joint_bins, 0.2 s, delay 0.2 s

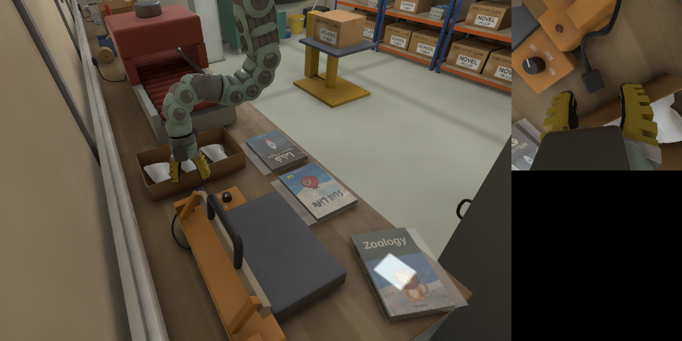R joints 49 -3 1 31 19 -36 -62, 452 -138 97, 23 13 -96, 35 -94 -5, 55. Torso joints 836. Camera 983 256 630, -72 -27 -64, -30 95 -7

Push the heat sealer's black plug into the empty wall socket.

128 128 128 128 128 129 128 158 129
